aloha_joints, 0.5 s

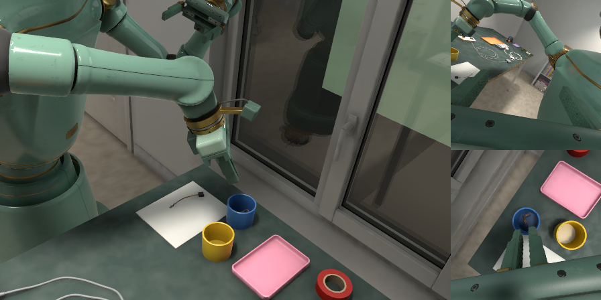R joints -36 136 50 100 -99 61 21, 649 -246 125, 41 10 -91, 23 -97 -1, 11. L joints 56 17 2 114 -101 118 -54, 446 116 268, -27 -96 -7, -93 25 26, 110. Torso joints 146. Camera 730 -876 627, -13 81 -58, 97 21 8
[0.985, 0.299, 0.033, 1.994, -1.768, 2.060, -0.943, 1.00, -0.623, 2.381, 0.869, 1.741, -1.722, 1.068, 0.374, 0.10, 0.146]

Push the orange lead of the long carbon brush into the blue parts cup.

[0.986, 0.299, 0.033, 1.995, -1.769, 2.060, -0.942, 1.00, -0.533, 2.337, 0.860, 1.811, -1.724, 1.106, 0.377, 0.10, 0.146]
